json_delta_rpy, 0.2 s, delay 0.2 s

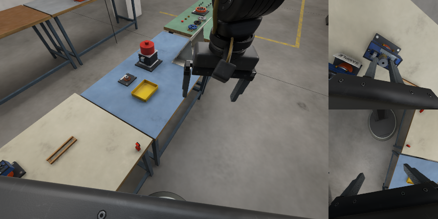R 379 -75 493, 0 0 -100, 0 100 0, 110. L 177 777 118, 0 0 -100, 99 -11 0, 31. Camera 123 9 760, 59 7 -81, 12 -99 0

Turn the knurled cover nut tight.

{"left": {"position": {"x": 0.3, "y": -0.2, "z": -0.5}, "rotation": {"roll": 0.0, "pitch": 0.0, "yaw": 25.6}}}
